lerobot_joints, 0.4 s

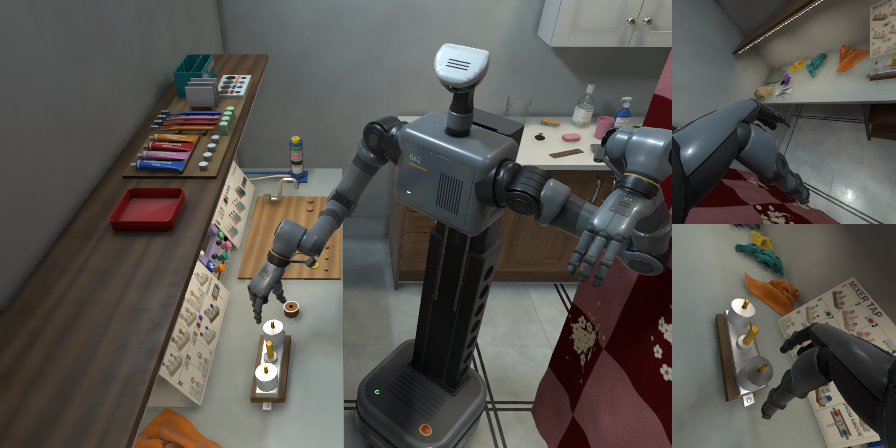R joints 6 25 -20 114 8 -76 31, 552 -215 143, 0 0 -100, 100 -2 0, 55, tips 17 -4 124, 28 92 125, 6 44 75, -13 40 67. L joints -24 67 89 135 107 -114 23, 266 442 544, 0 0 -100, -100 0 0, 96, tips 17 13 122, 29 -106 123, 6 -107 125, -18 -107 121. Torso joints 775. Base. Camera 1125 593 1158, -58 -56 -60, -69 72 0
{"right_j1.pos": 6.0, "right_j2.pos": 25.2, "right_j3.pos": -20.3, "right_j4.pos": 113.7, "right_j5.pos": 8.1, "right_j6.pos": -76.3, "right_j7.pos": 31.3, "right_grip.pos": 58, "right_thumb_x.pos": 16.7, "right_thumb_y.pos": -3.7, "right_thumb_z.pos": 123.8, "right_index_x.pos": 27.7, "right_index_y.pos": 92.1, "right_index_z.pos": 125.5, "right_middle_x.pos": 5.6, "right_middle_y.pos": 44.0, "right_middle_z.pos": 75.3, "right_ring_x.pos": -13.1, "right_ring_y.pos": 40.1, "right_ring_z.pos": 66.5, "left_j1.pos": -24.3, "left_j2.pos": 67.4, "left_j3.pos": 88.7, "left_j4.pos": 135.4, "left_j5.pos": 107.0, "left_j6.pos": -114.0, "left_j7.pos": 23.4, "left_grip.pos": 100, "left_thumb_x.pos": 16.9, "left_thumb_y.pos": 12.7, "left_thumb_z.pos": 121.9, "left_index_x.pos": 29.1, "left_index_y.pos": -106.0, "left_index_z.pos": 123.5, "left_middle_x.pos": 5.6, "left_middle_y.pos": -106.9, "left_middle_z.pos": 124.6, "left_ring_x.pos": -18.0, "left_ring_y.pos": -107.0, "left_ring_z.pos": 121.0, "t1.pos": 775.4, "forward.pos": 0.0, "left.pos": 0.0, "turn_left.pos": 0.0}

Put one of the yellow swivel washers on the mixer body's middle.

{"right_j1.pos": -4.8, "right_j2.pos": 26.2, "right_j3.pos": -11.9, "right_j4.pos": 119.1, "right_j5.pos": 3.4, "right_j6.pos": -76.9, "right_j7.pos": 37.6, "right_grip.pos": 40, "right_thumb_x.pos": 16.9, "right_thumb_y.pos": 7.3, "right_thumb_z.pos": 118.4, "right_index_x.pos": 26.2, "right_index_y.pos": 75.9, "right_index_z.pos": 109.1, "right_middle_x.pos": 5.6, "right_middle_y.pos": 43.7, "right_middle_z.pos": 75.7, "right_ring_x.pos": -13.2, "right_ring_y.pos": 40.2, "right_ring_z.pos": 66.3, "left_j1.pos": -24.3, "left_j2.pos": 67.4, "left_j3.pos": 88.6, "left_j4.pos": 135.4, "left_j5.pos": 106.9, "left_j6.pos": -114.0, "left_j7.pos": 23.3, "left_grip.pos": 100, "left_thumb_x.pos": 16.9, "left_thumb_y.pos": 12.7, "left_thumb_z.pos": 121.9, "left_index_x.pos": 29.1, "left_index_y.pos": -106.0, "left_index_z.pos": 123.5, "left_middle_x.pos": 5.6, "left_middle_y.pos": -106.9, "left_middle_z.pos": 124.6, "left_ring_x.pos": -18.0, "left_ring_y.pos": -107.0, "left_ring_z.pos": 121.0, "t1.pos": 775.4, "forward.pos": 0.0, "left.pos": 0.0, "turn_left.pos": 0.0}
